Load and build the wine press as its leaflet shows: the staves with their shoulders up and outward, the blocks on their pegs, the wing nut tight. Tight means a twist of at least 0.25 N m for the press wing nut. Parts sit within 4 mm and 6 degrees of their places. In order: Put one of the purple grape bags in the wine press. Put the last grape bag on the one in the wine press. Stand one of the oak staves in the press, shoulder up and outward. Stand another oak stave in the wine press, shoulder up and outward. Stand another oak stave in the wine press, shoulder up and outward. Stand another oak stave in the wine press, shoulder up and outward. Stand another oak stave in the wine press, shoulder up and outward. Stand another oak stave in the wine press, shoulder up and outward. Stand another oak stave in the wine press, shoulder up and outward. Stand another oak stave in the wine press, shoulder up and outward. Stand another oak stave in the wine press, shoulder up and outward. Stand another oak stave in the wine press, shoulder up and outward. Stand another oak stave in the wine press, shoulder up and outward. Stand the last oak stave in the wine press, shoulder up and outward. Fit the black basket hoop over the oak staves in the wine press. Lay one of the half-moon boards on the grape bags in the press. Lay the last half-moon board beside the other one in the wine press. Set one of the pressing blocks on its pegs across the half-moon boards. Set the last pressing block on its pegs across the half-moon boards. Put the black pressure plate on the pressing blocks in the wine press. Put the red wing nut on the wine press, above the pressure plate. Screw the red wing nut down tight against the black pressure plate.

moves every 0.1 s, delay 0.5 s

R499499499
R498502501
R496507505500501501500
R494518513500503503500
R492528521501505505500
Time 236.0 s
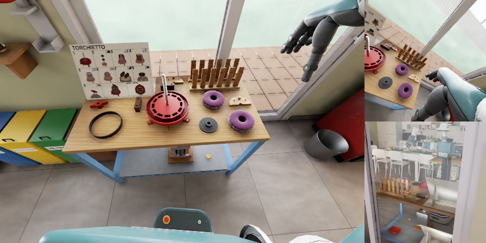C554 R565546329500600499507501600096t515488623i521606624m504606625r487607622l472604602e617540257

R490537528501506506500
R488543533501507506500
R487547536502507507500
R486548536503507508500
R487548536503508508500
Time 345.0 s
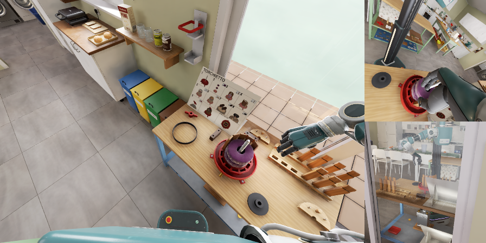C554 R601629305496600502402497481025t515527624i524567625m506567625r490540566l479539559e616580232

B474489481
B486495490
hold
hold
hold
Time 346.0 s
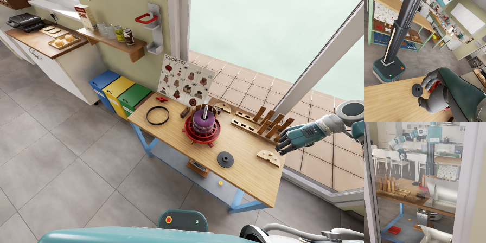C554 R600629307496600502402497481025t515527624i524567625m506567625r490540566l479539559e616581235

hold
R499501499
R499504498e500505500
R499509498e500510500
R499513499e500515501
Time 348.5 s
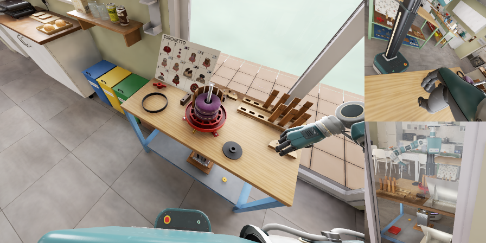C554 R600631307496600502402497481025t515527624i524567625m506567625r490540566l479539559e616582234

R499522499e500524500
R499522499e500524500
R499520499e500523500
R499516499e501520500
R499511499e500515500
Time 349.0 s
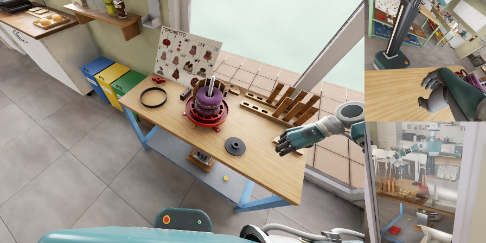C554 R600631307496600502402497481025t515527624i524567625m506567625r490540566l479539559e616582234

R499506499e500508501
hold
hold
hold
R500496502500504500500
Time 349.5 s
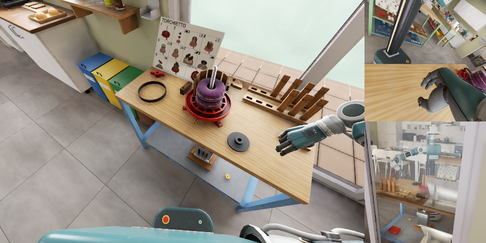C554 R601630306496600502402497481025t515527624i524567625m506567625r490540566l479539559e616581234

R501490506500510500500
R504480512500519499500
R506472517500528499500
R508464523499535500500
R509460526499539500500
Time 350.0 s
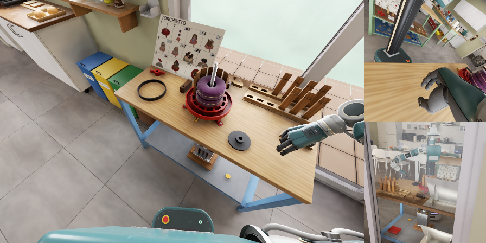C554 R601629306496600502402497481025t515527624i524567625m506567625r490540566l479539559e616581234

R509458528500541499500
R509459528500542499500
R510461529500543500500e506474499
R511466531500542500500e506468501
R512475532500539500500e503481508
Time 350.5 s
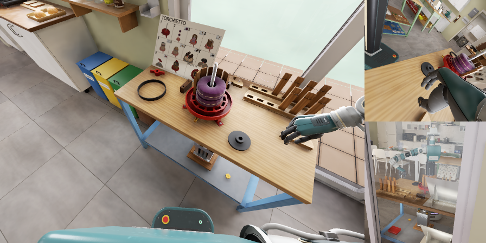C554 R604618314498600502402498520025t515527624i524567625m506567625r490540566l479539559e618576232

R513483532500536500500e498509519
R515491536500536500500e493528532
R516497543500539499500
R517500547500541499500
R517500548500542500500
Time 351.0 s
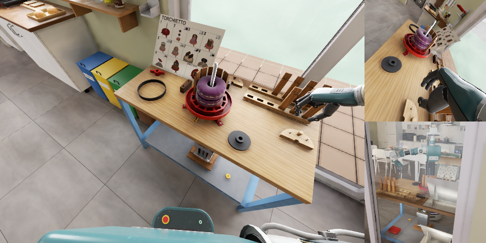C554 R610598329500600501442499581025t515527624i524567625m506567625r490540566l479539559e621563231

R516500545500540500500
R514502540500536499500
R510507528500526498500
R504512514500513498500
R501511503500504499500
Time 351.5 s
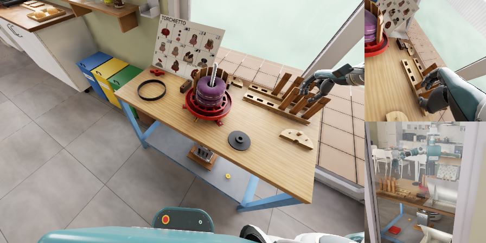C554 R618594350499600500506500600025t515527624i524567625m506567625r490540566l479539559e617573248

R499506499
hold
hold
hold
hold
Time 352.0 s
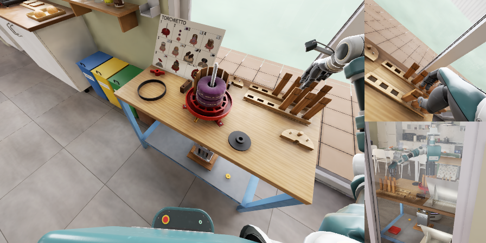C554 R625596367498600500555501583025t515527624i524567625m506567625r490540566l479539559e609577268

R499503500t500502500i500498500m500498500
R499507501t500504500i500495500m500496500
R498514501m500496500
R498517501t500503500i500495500m500496500
R499515500t500503500i500495500m500496500
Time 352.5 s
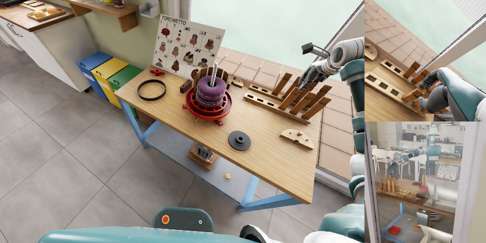C554 R625598367499600500556501583025t515527624i524567625m506567625r490540566l479539559e608578268

R499510499t500503500i500495500m500496500
R499504498t500503500i500495500m500496500
R499501498t499503500i500495500m500496500
Rt499503500i500495500m500496500
Rt500499500m500495500
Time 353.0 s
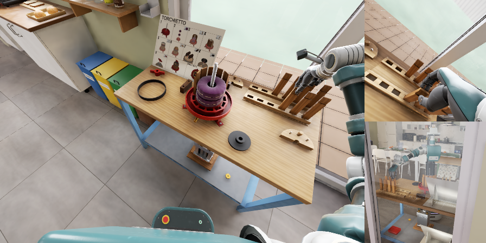C554 R625604368499600500555501583016t515531624i524561625m506562625r490540566l479539559e608580268

Ri499500499m500498500
Rt500506499i499497499
Rt501512497i499496499m500499499r500500497l500500498
Rt501512497i499495499m500498498
R499498499i498494498m500495498r500500497l501500497
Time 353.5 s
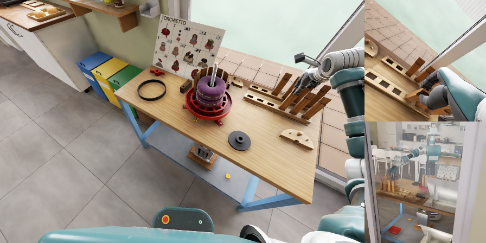C554 R625606368499600500555501583007t515534624i525555626m506556625r490540566l479539559e608581267

R499496499i498493498r500500497
R499493499m499495498r500500497l501501498
R499490499i499494498r500500497l500500498
R498485499
R495477499500498499500r500501497l500500498
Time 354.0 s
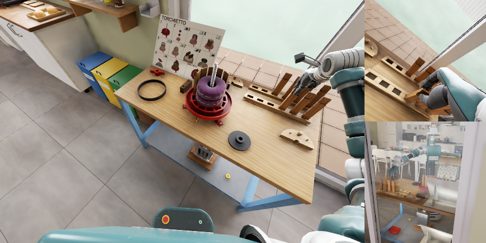C554 R625606368499600500555501583005t515535624i524554626m507556625r490540563l479539557e608581267

R490471499500493499500
R476475499502479498500
R461483499504466497500r499501498l500501498
R453489499505460496500
R452490499505458497500
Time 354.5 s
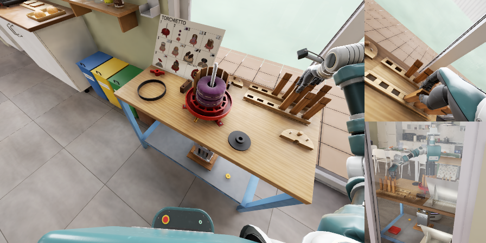C554 R625602368499600500555501583005t515534624i524553626m506555625r491540559l479539554e608580268

R452492499505458498500
R453491499506458499500t500510497r500502499l500501499
R453491499506458501500
R453491500506457502500
R453492500506457502500
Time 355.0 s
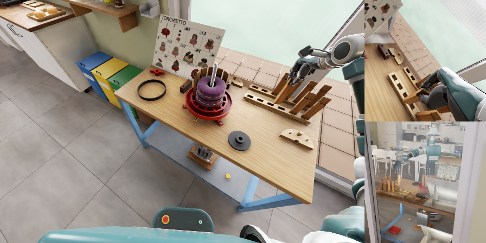C554 R609592368503600506509494599005t515534624i524553626m506555625r490542556l478541551e609578266

R453491500506457503500
R454491500505458504500
R455492500504459504500
R458496500504463504500
R463499501503469504500
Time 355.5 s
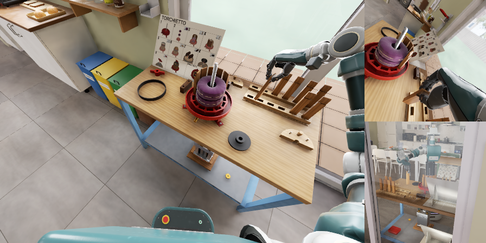C554 R585588369495599516439484578004t514535624i524553626m506555625r490543555l478542550e606580270

R473505500501482502500
R484509500500493501500
R494507498
R498502499
hold
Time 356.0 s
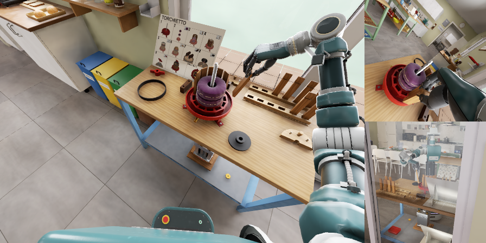C554 R562584369477596515405475518004t514535624i524553626m506555625r490543555l478542550e595579287

hold
hold
hold
R498500498500502500500
R496501498498505500500
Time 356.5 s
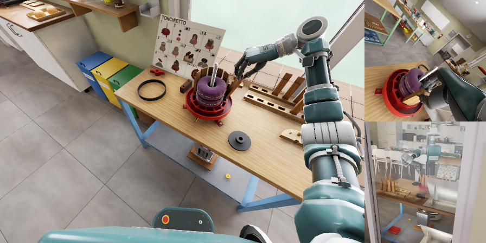C554 R556587369474596513404473507004t514535624i524553626m506555625r490543555l478542550e590579291

R495502498497506501500
R496502499
R498502499500501500500
R499501499
R499502499
R499502499
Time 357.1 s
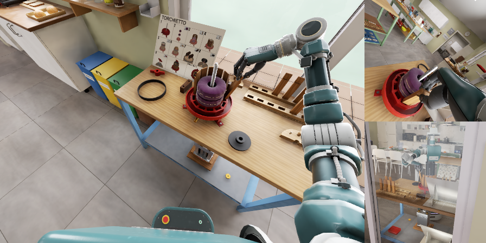C554 R556588369474596512404473512004t514535624i524553626m506555625r490543555l478542550e590580290

R499502499
R499501499
R499501499
R499501499
R499502499t502510497i499495498
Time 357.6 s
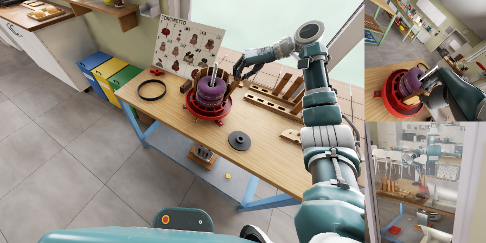C554 R555589369474596512405472514004t514535624i524553626m506555625r490543555l478542550e590581290

R499499499
hold
hold
hold
hold
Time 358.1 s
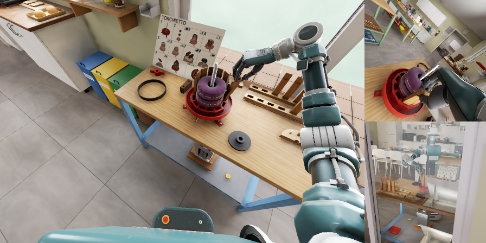C554 R555590369474596512405472514004t514535624i524553626m506555625r490543555l478542550e590582290

hold
R500498497
R501498496
R502498495
R502499494
R501500495499500499500
